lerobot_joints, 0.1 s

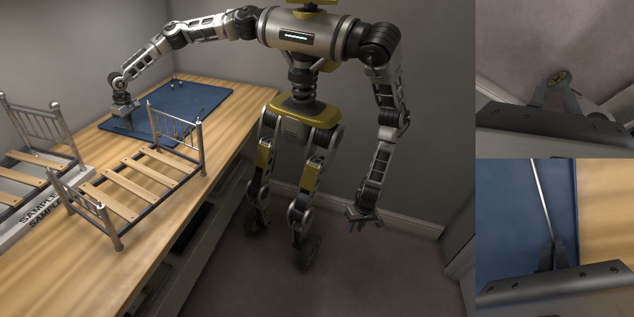R joints 63 68 -93 53 -81 61 55, 404 -584 818, 0 -1 -100, 95 32 0, 6. L joints -33 18 -2 64 -153 33 -146, 49 350 512, 0 0 -100, 71 -71 0, 30. Torso joints 468. Base. Camera 906 397 1430, -62 -48 -62, -62 79 0
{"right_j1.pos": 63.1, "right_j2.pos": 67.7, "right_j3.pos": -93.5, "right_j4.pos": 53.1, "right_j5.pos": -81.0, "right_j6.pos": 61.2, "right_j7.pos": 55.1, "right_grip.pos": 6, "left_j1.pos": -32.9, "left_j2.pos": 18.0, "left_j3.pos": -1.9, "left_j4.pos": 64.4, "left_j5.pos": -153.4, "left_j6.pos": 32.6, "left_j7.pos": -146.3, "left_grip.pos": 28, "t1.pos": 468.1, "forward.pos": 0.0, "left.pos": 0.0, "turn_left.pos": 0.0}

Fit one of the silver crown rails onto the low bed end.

{"right_j1.pos": 65.3, "right_j2.pos": 69.6, "right_j3.pos": -93.3, "right_j4.pos": 56.3, "right_j5.pos": -82.7, "right_j6.pos": 63.1, "right_j7.pos": 56.5, "right_grip.pos": 0, "left_j1.pos": -32.8, "left_j2.pos": 18.0, "left_j3.pos": -1.9, "left_j4.pos": 64.4, "left_j5.pos": -153.3, "left_j6.pos": 32.6, "left_j7.pos": -146.4, "left_grip.pos": 28, "t1.pos": 468.1, "forward.pos": 0.0, "left.pos": 0.0, "turn_left.pos": 0.0}
